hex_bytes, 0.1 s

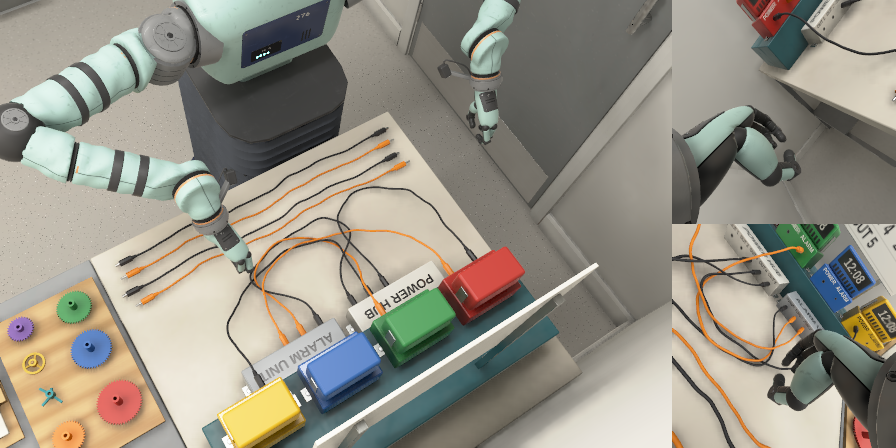R -94 1224 473, -2 100 3, 64 4 -76, 7, tips 14 25 90, 15 53 92, 6 37 62. L 396 1222 779, -2 100 2, -39 -3 92, 7, tips 15 -25 90, 15 -53 92, 5 -37 62. Base. Camera 1290, 7 91 41, 100 -8 0

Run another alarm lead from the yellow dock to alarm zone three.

7AF7F883980C801874E8E8008008008008008008008008007B18028457F880377CE8E800800800800800800800800800800800800
